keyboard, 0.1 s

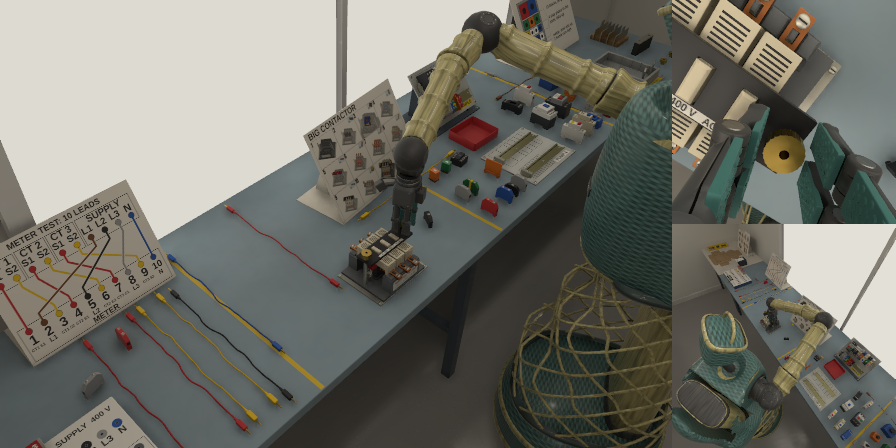R 184 1162 1299, 0 100 0, 41 0 91, 34. Base. Camera 1298, 0 67 74, 100 0 0

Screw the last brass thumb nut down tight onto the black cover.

> d1 q10
